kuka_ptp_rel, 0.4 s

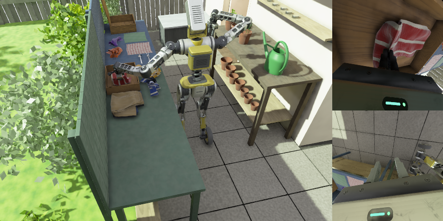R joints 135 63 -111 123 -76 89 -53, 385 -251 1135, 26 -1 -97, -91 -34 -24, 40. L joints 119 132 -114 82 91 -68 41, 171 675 883, 45 1 -89, 89 2 45, 4. Torso joints 439. Base. Camera -1727 569 2112, 74 -12 -66, -19 -98 -3

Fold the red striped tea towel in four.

L: PTP_REL {A1 -1.66, A2 3.72, A3 2.00, A4 1.03, A5 0.98, A6 -0.55, A7 -3.20}
L: GRIP(6.1)
